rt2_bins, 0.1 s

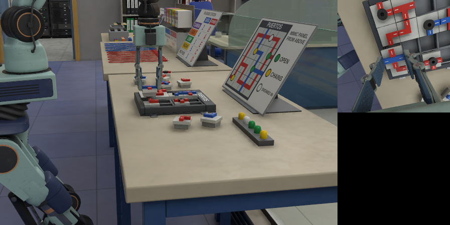R 386 -151 935, -1 1 -100, 97 -26 -1, 46. Base. Camera -114 -1401 1217, 40 88 -27, 91 -42 0

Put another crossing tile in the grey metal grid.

0 128 127 125 128 128 128 190 128 128 128
